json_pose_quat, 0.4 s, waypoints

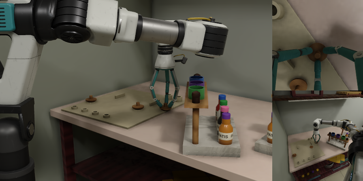R 500 -422 33, 0 0 -100, -99 11 0, 27, tips 0 -20 199, 17 10 200, -17 10 200. Base. Camera -901 -482 467, 96 12 -26, 12 -99 -3
{"arm": {"position": [0.500, -0.422, 0.033], "rotation": [0.000, 0.665, -0.746, 0.000], "gripper": 0.027, "thumb": [0.000, -0.020, 0.199], "index": [0.017, 0.010, 0.200], "middle": [-0.017, 0.010, 0.200]}, "base": [0.000, 0.000, 0.000]}

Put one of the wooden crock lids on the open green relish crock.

{"arm": {"position": [0.500, -0.422, 0.032], "rotation": [0.001, 0.663, -0.749, 0.003], "gripper": 0.015, "thumb": [0.000, -0.015, 0.199], "index": [0.011, 0.007, 0.200], "middle": [-0.011, 0.006, 0.200]}}
